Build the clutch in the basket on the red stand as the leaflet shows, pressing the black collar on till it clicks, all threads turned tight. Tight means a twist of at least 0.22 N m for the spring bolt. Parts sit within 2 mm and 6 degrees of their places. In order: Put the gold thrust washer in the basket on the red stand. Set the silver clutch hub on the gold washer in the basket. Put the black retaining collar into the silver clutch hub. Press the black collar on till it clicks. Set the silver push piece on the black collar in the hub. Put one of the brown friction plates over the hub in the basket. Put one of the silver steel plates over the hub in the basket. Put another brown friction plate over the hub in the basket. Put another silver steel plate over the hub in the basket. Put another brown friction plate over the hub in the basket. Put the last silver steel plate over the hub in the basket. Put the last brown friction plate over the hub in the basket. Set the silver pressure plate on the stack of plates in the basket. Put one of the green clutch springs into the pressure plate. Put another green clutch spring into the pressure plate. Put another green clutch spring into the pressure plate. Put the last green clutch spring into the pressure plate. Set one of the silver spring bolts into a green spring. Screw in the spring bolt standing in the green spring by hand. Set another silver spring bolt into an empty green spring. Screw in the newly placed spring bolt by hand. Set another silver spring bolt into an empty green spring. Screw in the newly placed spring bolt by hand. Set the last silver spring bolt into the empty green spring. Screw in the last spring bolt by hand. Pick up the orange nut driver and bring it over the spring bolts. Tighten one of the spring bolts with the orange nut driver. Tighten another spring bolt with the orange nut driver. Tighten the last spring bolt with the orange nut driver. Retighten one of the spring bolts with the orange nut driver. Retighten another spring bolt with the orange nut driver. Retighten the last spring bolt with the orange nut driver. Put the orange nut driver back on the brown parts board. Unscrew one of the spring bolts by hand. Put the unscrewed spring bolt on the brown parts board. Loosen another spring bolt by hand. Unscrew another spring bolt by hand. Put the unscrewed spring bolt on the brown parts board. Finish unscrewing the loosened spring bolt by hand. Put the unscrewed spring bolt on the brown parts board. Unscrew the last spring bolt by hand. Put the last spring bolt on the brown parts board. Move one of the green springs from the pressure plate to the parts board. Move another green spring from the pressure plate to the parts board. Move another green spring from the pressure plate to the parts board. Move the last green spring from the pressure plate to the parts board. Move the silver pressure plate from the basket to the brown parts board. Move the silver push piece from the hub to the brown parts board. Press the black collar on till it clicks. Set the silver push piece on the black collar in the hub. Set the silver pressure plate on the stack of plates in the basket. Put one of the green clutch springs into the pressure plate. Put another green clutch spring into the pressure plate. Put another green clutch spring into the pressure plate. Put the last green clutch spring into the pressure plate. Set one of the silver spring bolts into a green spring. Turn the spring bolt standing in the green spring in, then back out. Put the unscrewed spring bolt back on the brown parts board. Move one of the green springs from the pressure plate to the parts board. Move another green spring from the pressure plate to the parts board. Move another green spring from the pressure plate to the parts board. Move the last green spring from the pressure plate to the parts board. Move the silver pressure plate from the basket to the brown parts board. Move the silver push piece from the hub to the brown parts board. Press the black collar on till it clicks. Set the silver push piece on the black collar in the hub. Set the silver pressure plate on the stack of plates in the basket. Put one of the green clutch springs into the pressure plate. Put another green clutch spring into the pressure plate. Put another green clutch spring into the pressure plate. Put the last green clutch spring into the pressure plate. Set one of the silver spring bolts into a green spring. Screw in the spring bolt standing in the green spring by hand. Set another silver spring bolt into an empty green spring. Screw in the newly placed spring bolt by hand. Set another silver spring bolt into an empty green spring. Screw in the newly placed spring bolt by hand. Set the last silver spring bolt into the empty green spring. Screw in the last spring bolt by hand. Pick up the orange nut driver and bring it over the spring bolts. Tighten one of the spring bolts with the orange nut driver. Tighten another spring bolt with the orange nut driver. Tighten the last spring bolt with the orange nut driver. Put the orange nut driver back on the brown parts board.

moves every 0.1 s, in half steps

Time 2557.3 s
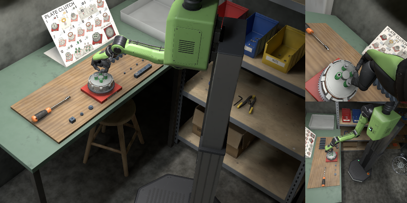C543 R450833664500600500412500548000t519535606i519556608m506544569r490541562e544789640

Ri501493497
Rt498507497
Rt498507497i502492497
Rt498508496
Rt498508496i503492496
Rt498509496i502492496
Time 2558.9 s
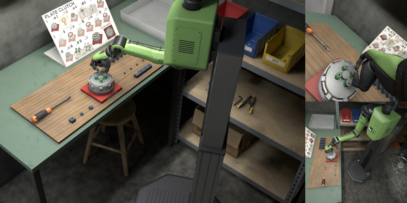C543 R450833664500600500412500548005t517533606i520561608m506544569r490541562e544789640

Rt503504499i498495499
Rt501508498i501491498
Rt501508497i502490497
Rt498506498
hold
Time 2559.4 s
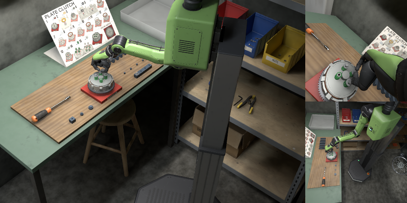C543 R450833664500600500412500548000t518536607i519556608m506544569r490541562e544789640

Rt498507497
Rt498507497i502493496
Rt498508497
Rt498508497i502492496
Rt498508497
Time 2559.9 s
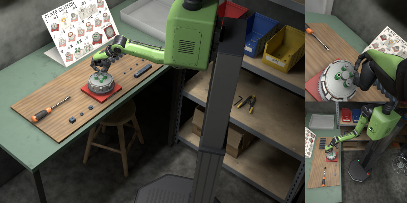C543 R450833664500600500412500548000t515537607i523555609m506544569r490541562e544789640

Rt499509497i500492496
Ri498492496
Rt496500500i502500500
Rt495497499i503502499
Rt497497499i503503499
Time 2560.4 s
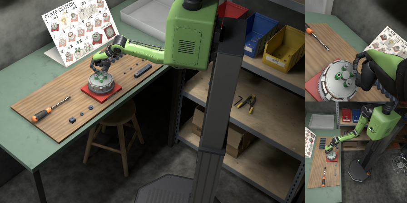C543 R450833664500600500412500548000t509536607i527555608m506544569r490541562e544789640

Rt502496499i499504500
Rt507497500i494504501
Rt509497500i491504500
Rt507499500i493501500
Rt504502499i497497499
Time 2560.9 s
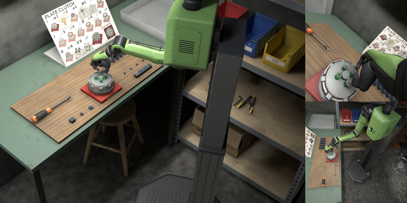C543 R450833664500600500412500548004t518533606i519560608m506544569r490541562e544789640

Rt501506498i500492498
Rt500509498i501490497
Rt499507499
Rt499507498
Rt499507497i502492496
Rt498507496
